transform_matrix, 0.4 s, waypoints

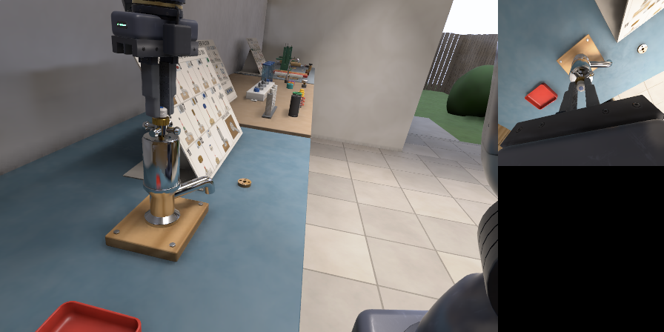R 446 -272 1075, 0 0 -100, -57 -82 0, 17. Camera 353 172 1194, -10 -90 -42, -99 6 11
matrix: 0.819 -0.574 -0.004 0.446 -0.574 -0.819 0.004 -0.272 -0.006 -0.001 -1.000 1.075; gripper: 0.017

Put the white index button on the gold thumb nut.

matrix: 0.824 -0.567 -0.005 0.446 -0.567 -0.824 0.002 -0.272 -0.006 0.001 -1.000 1.067; gripper: 0.000
